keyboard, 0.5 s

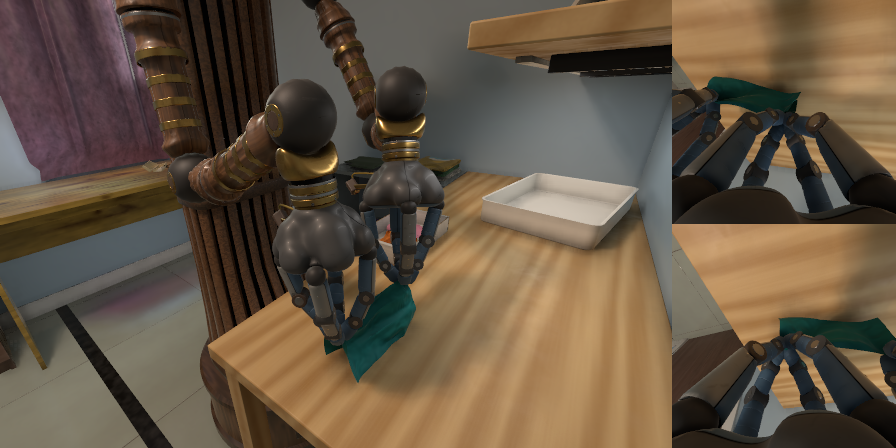R -11 306 344, 11 99 -11, 99 -12 -12, 0, tips 0 -8 181, 12 -1 181, -1 12 181, -11 1 182. L 101 280 442, 0 96 -29, 2 29 96, 1, tips 0 10 180, 12 2 181, -1 -11 181, -9 0 183. Base. Camera 1178, -1 40 92, 100 4 0

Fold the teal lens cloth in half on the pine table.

R> r16 s11 k2 q6 l2 L> r3 i4 q2 l5 x1
